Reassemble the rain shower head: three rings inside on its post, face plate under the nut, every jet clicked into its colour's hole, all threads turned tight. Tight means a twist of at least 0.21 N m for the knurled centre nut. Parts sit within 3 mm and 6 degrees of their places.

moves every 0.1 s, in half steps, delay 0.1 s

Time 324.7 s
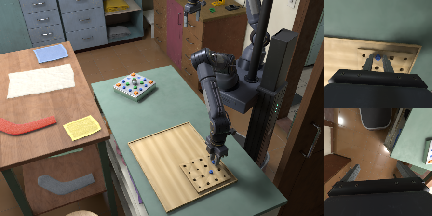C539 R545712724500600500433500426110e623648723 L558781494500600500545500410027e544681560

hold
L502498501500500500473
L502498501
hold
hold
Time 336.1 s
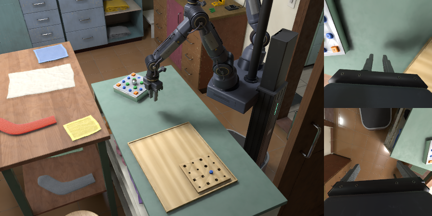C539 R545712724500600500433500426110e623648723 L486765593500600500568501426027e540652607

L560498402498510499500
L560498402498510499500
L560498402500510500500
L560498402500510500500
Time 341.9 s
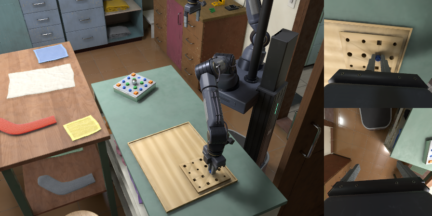C539 R545712724500600500433500426110e623648723 L554779480500600500544500410015e549690552

L501494503
hold
hold
L502486501
L498472506
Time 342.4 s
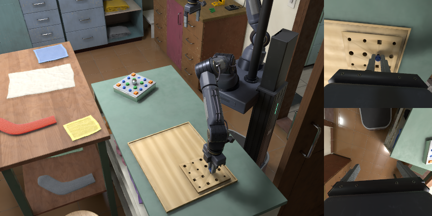C539 R545712724500600500433500426110e623648723 L554778480500600501544501410015e549690552

L490456524498498499500
L478448545
L465456573500496500500
L456472593502494501500
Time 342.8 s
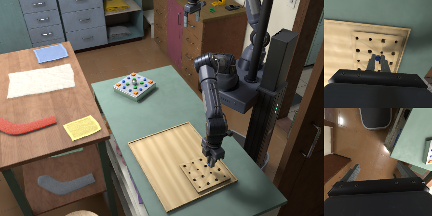C539 R545712724500600500433500426110e623648723 L551770484500600499545500411015e547682557

L451488602502494501500
L451494602501494498500
L450498604501492498500
L450498604500492500500
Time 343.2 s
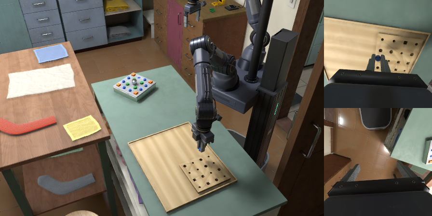C539 R545712724500600500433500426110e623648723 L540766507500600500550500413015e542666576

L452498604502492501500
L453498602502492501500
L452498600502492501500
L451498602500490500500
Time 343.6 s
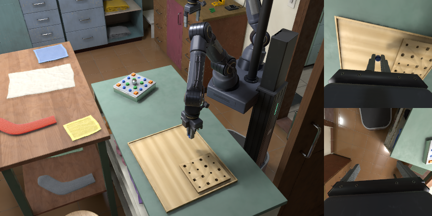C539 R545712724500600500433500426110e623648723 L529767528500600500555500416015e543656588

L451498602500490500500
L450498604500490500500
L450498604502490501500
L450498604502490501500
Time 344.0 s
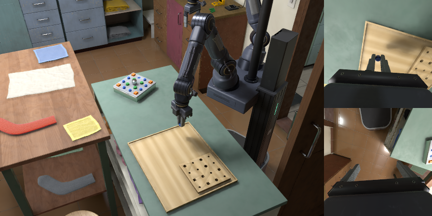C539 R545712725500600500433500426110e623648723 L518766550500600500560500420015e548651597

L452498600500490500500
L452498600500490500500
L453498602502488501500
L452498604502488501500
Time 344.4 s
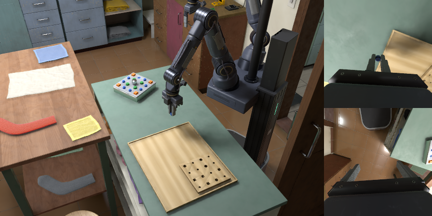C539 R545712724500600500433500426110e623648723 L507767571500600500566500425015e549648601

L453498602500490500500
L451498602500490500500
L450498604500490500500
L450498604502490501500
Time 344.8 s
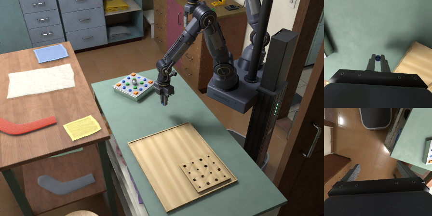C539 R545712725500600500433500426110e623648723 L497766592500600500571500430015e546649605

L450498604501490503500
L452498600499492502500
L452498600500492500500
L450498604500492500500
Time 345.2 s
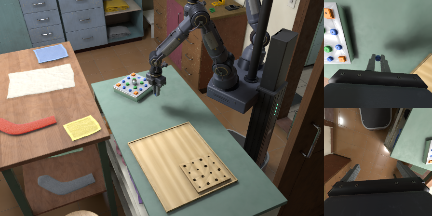C539 R545712725500600500433500426110e623648723 L486766613500600499575500434015e539651613

L450498604502492501500
L453498600502492501500
L453498602
L451498602499496502500
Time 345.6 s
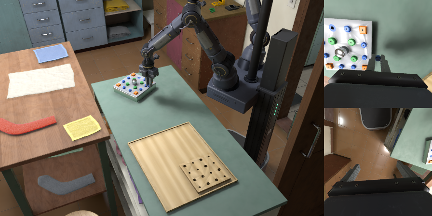C539 R545712724500600500433500426110e623648723 L475766635500600500579500439015e531656624

L452498600
L451500602
L456508593
L463518578
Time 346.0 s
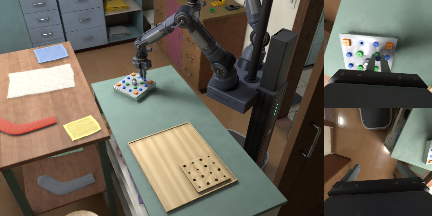C539 R545712725500600500433500426110e623648723 L464767656500600500580500440015e524664636

L477522549
L490520522
L499512508
L501504503
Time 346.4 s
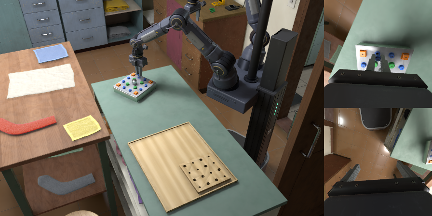C539 R545712725500600500433500426110e623648723 L460771665500600500580500440015e521669641

hold
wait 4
L503496497
hold
hold
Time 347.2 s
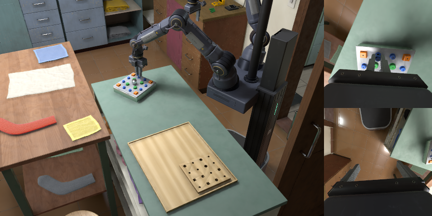C539 R545712725500600500433500426110e623648723 L460772665500600500580500440015e521669641

hold
L503504503
L505510504
L505516504
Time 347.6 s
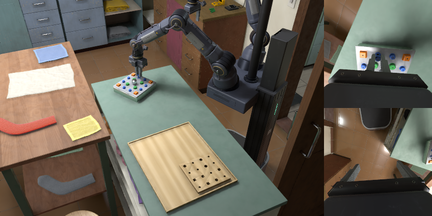C539 R545712725500600500433500426110e623648723 L460773666500600500580500440015e520669642

L504518501
L503520499
L503526499
L503532499
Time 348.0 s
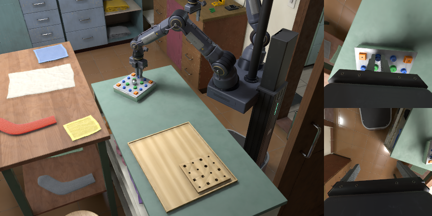C539 R545712725500600500433500426110e623648723 L460775666499600500580501440015e519670642

L503534499
L504528499
hold
hold
L504520499
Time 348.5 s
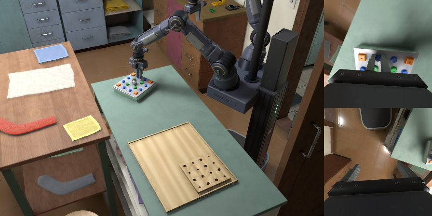C539 R545712725500600500433500426110e623648723 L460776666499600500580501440015e519671643

L504512499
L504504499
L504496499
hold
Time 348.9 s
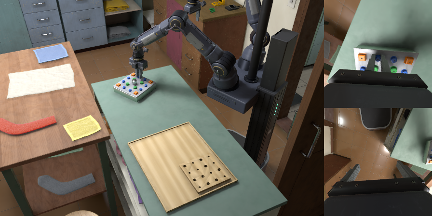C539 R544713725500600500433500426110e623648723 L460776666499600500580500440015e519670642

hold
hold
hold
L504494499501500498512
hold
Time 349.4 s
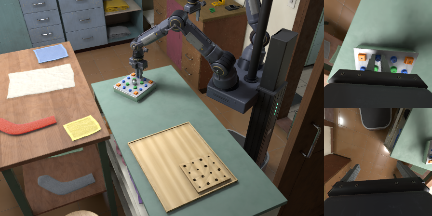C539 R544712725500600500433500426110e623648723 L460776666500600500580500440015e519670642

hold
hold
hold
L500500500
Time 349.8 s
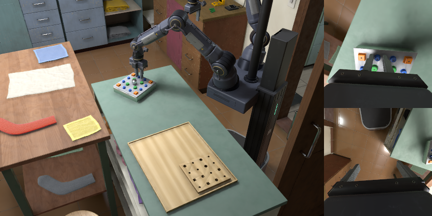C539 R545712724500600500433500426110e623648723 L460775666500600500580500440027e519670642

hold
hold
hold
L504482501
L503464499499502502540
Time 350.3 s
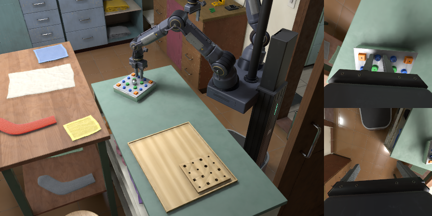C539 R545712725500600500433500426110e623648723 L460775666500600500580500440027e520670642

L501444496499512502540
L504434489500522500540
L501422473500530500540
L501420454500532500540
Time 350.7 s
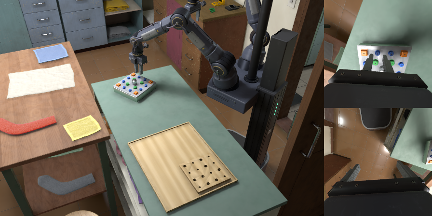C539 R545712725500600500433500426110e623648723 L460763664500600500573500432036e524664637

L501428441500534500540
L503444442500534500540
L502462456500532500538
L503478473500528500500
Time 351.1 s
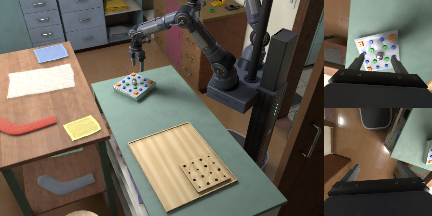C539 R545712724500600500433500426110e623648723 L460750653500600500554500416093e528658628

L501490490500518500500
L501496496
hold
hold
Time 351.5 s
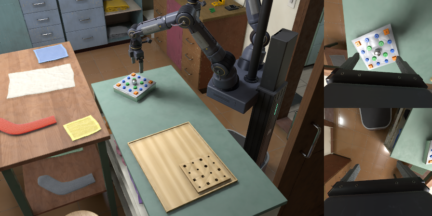C539 R545712725500600500433500426110e623648723 L460748650500600500545500410110e528658627

hold
hold
hold
hold
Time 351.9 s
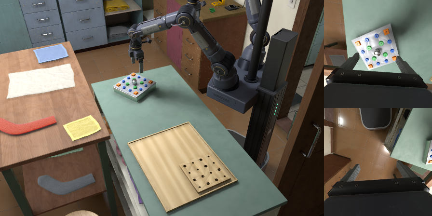C539 R545712725500600500433500426110e623648723 L460748650500600500545500411110e528658627

hold
hold
hold
hold
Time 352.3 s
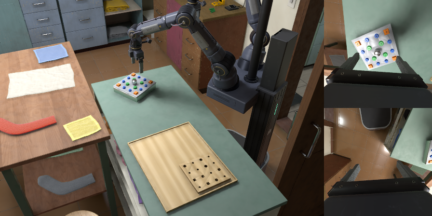C539 R545712725500600500433500426110e623648723 L460748650500600500545500411110e528658627

done
